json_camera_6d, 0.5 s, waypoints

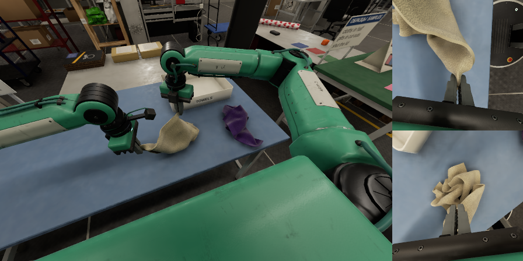R -69 -79 543, -1 63 78, 96 23 -18, 3. L -199 66 456, 8 60 80, 13 79 -60, 4. Base. Head -20 52. Camera 534, 0 -61 -79
{"right": {"position": [-0.069, -0.079, 0.543], "rotation": [0.295, -0.742, 0.603, 0.956, 0.233, -0.180], "gripper": 0.003}, "left": {"position": [-0.199, 0.066, 0.456], "rotation": [0.988, -0.152, 0.020, 0.133, 0.789, -0.600], "gripper": 0.004}, "base": [0.000, 0.000, 0.000], "head": [-0.348, 0.909]}

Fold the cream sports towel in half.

{"right": {"position": [-0.081, -0.080, 0.484], "rotation": [0.594, -0.608, 0.527, 0.804, 0.470, -0.364], "gripper": 0.000}, "left": {"position": [-0.261, 0.037, 0.406], "rotation": [0.976, -0.206, 0.068, 0.206, 0.779, -0.592], "gripper": 0.000}, "base": [0.000, 0.000, 0.000], "head": [-0.348, 0.909]}
